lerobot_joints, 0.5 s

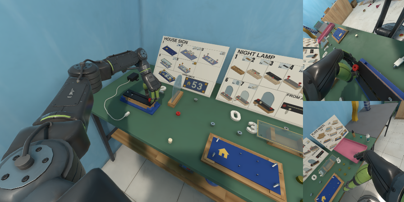R joints 78 114 -37 138 -82 76 -65, 323 -363 1107, 55 52 -65, 47 -84 -27, 96, tips 15 -12 123, 21 106 124, 4 106 125, -13 107 122, -28 104 102. L joints 86 53 -91 51 127 -94 -105, 502 394 850, 1 0 -100, 21 98 0, 20, tips 16 -29 124, 24 -64 126, 6 -63 125, -11 -43 56, -22 -42 51. Torso joints 330. Base. Head 39 41. Camera 86 52 1306, 59 47 -66, 63 -78 0
{"right_j1.pos": 77.8, "right_j2.pos": 114.4, "right_j3.pos": -36.6, "right_j4.pos": 138.1, "right_j5.pos": -82.5, "right_j6.pos": 75.8, "right_j7.pos": -65.0, "right_grip.pos": 100, "right_thumb_x.pos": 14.9, "right_thumb_y.pos": -12.0, "right_thumb_z.pos": 123.1, "right_index_x.pos": 21.1, "right_index_y.pos": 105.6, "right_index_z.pos": 124.2, "right_middle_x.pos": 3.9, "right_middle_y.pos": 106.3, "right_middle_z.pos": 125.3, "right_ring_x.pos": -12.6, "right_ring_y.pos": 106.7, "right_ring_z.pos": 121.6, "right_little_x.pos": -28.2, "right_little_y.pos": 104.4, "right_little_z.pos": 102.2, "left_j1.pos": 85.6, "left_j2.pos": 53.2, "left_j3.pos": -91.1, "left_j4.pos": 50.9, "left_j5.pos": 126.7, "left_j6.pos": -93.8, "left_j7.pos": -105.3, "left_grip.pos": 21, "left_thumb_x.pos": 15.9, "left_thumb_y.pos": -29.1, "left_thumb_z.pos": 124.0, "left_index_x.pos": 24.4, "left_index_y.pos": -64.5, "left_index_z.pos": 125.9, "left_middle_x.pos": 5.6, "left_middle_y.pos": -63.5, "left_middle_z.pos": 125.2, "left_ring_x.pos": -10.5, "left_ring_y.pos": -42.7, "left_ring_z.pos": 55.7, "left_little_x.pos": -21.9, "left_little_y.pos": -41.8, "left_little_z.pos": 50.9, "t1.pos": 329.9, "forward.pos": 0.0, "left.pos": 0.0, "turn_left.pos": 0.0, "pan.pos": 38.8, "tilt.pos": 41.3}

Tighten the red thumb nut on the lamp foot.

{"right_j1.pos": 77.8, "right_j2.pos": 114.4, "right_j3.pos": -36.6, "right_j4.pos": 138.1, "right_j5.pos": -82.4, "right_j6.pos": 75.8, "right_j7.pos": -65.0, "right_grip.pos": 100, "right_thumb_x.pos": 14.9, "right_thumb_y.pos": -12.0, "right_thumb_z.pos": 123.1, "right_index_x.pos": 21.1, "right_index_y.pos": 105.6, "right_index_z.pos": 124.3, "right_middle_x.pos": 3.9, "right_middle_y.pos": 106.3, "right_middle_z.pos": 125.3, "right_ring_x.pos": -12.6, "right_ring_y.pos": 106.7, "right_ring_z.pos": 121.6, "right_little_x.pos": -28.2, "right_little_y.pos": 104.3, "right_little_z.pos": 102.2, "left_j1.pos": 85.7, "left_j2.pos": 53.6, "left_j3.pos": -91.0, "left_j4.pos": 51.7, "left_j5.pos": 126.7, "left_j6.pos": -93.0, "left_j7.pos": -103.7, "left_grip.pos": 37, "left_thumb_x.pos": 14.8, "left_thumb_y.pos": -21.7, "left_thumb_z.pos": 124.0, "left_index_x.pos": 24.2, "left_index_y.pos": -73.0, "left_index_z.pos": 125.5, "left_middle_x.pos": 6.6, "left_middle_y.pos": -71.7, "left_middle_z.pos": 125.2, "left_ring_x.pos": -10.5, "left_ring_y.pos": -40.3, "left_ring_z.pos": 63.4, "left_little_x.pos": -21.1, "left_little_y.pos": -40.3, "left_little_z.pos": 56.5, "t1.pos": 329.9, "forward.pos": 0.0, "left.pos": 0.1, "turn_left.pos": 0.0, "pan.pos": 38.8, "tilt.pos": 41.3}
